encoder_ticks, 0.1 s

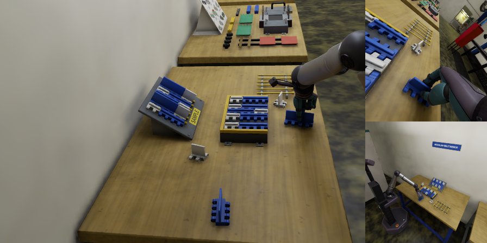R joints 13 34 -46 98 -9 32 59, 360 -441 32, 1 0 -100, -18 -98 0, 1, tips 16 38 124, 24 55 125, 7 54 126, -9 40 58, -21 40 53. Torso joints 531. Base. Camera 471 1023 766, 20 -87 -45, -98 -18 -8
2198,2437,1529,3163,1951,2416,2715,1,16,38,124,24,55,125,7,54,126,-9,40,58,-21,40,53,531,0,0,2048

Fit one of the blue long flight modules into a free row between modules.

2188,2413,1522,3141,1945,2460,2707,0,17,54,119,22,48,123,5,46,121,-10,41,57,-21,41,53,531,0,0,2048
